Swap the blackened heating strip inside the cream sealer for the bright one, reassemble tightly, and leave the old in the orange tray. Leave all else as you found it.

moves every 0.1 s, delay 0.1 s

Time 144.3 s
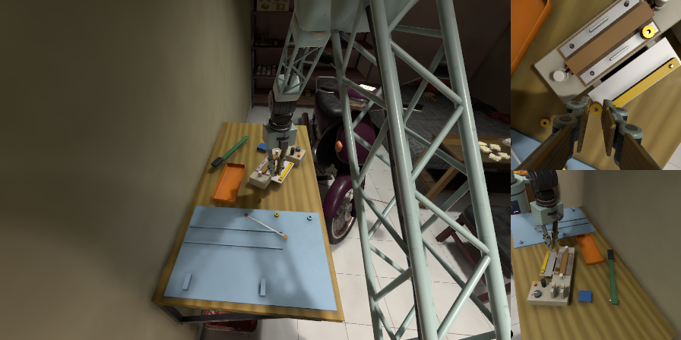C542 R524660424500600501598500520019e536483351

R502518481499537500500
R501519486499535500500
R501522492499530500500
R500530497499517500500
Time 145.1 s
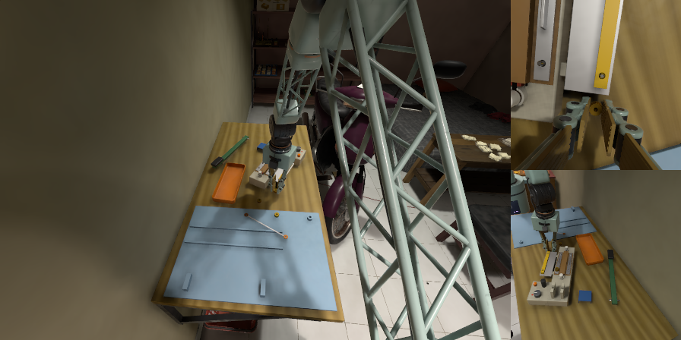C542 R525679415500600499587499451019e535492358

R500503500501500500511
hold
hold
hold
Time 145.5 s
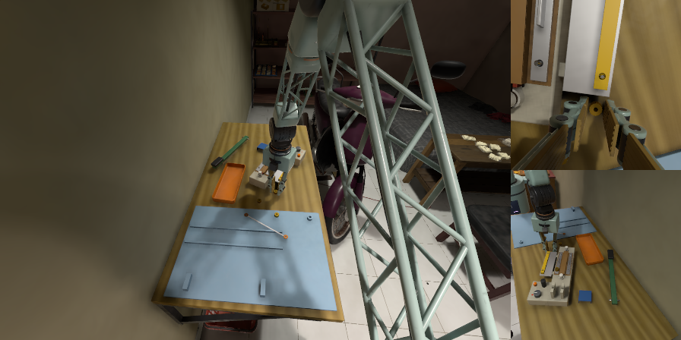C542 R525681416500600500587500451031e535493359

hold
hold
R500493500
R500484500
R500474500
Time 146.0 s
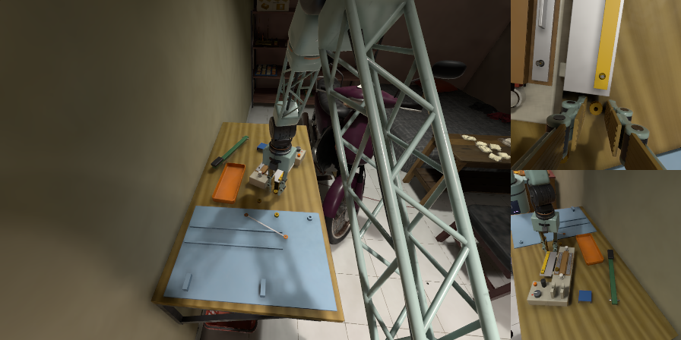C542 R525679415500600500587500451030e535492358

R500468501499503500497
R501467506499515500500
R502469514500527500500
R503475526500535500500
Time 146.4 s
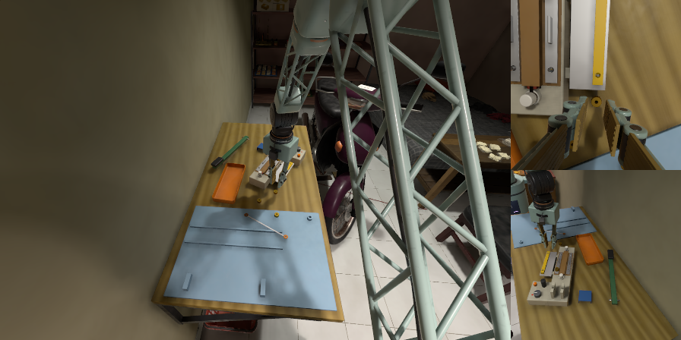C542 R526665417500600501579500439028e536484352

R504479533499539500500
R506484539499542501500
R506487541500543500500
R506491541501543500500
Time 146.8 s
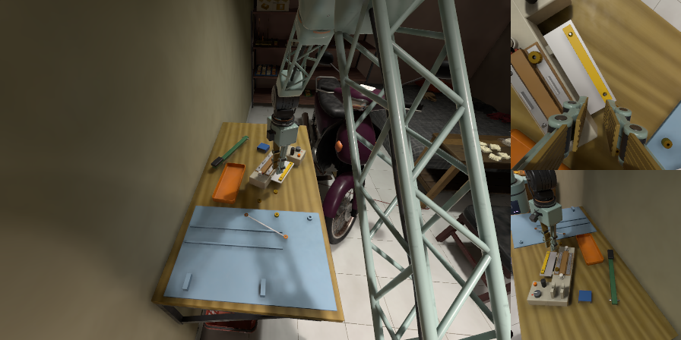C542 R528656432500600499531499405028e538485352

R504494541501542500500
R506497542501543500500
R506499543501543500500
R505504538502541499500
